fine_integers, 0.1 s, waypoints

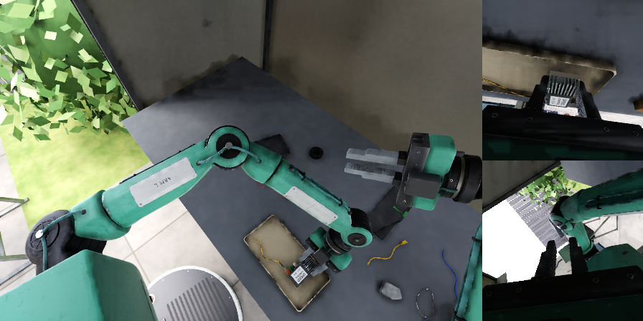R 620 20 1237, -48 81 -34, -13 -45 -89, 20. L 547 -80 838, -50 -5 -86, 11 -99 0, 39. Base. Camera 348 -51 1573, 26 46 -85, 84 -54 -3
61969,2008,123678,-19523,-1791,5844,1955,54717,-7960,83795,30037,1594,-8136,3911,0,0,0

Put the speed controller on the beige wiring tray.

62008,1909,123717,-19571,-1759,5789,1955,54721,-7948,83195,30035,1594,-8144,0,8,-16,-2
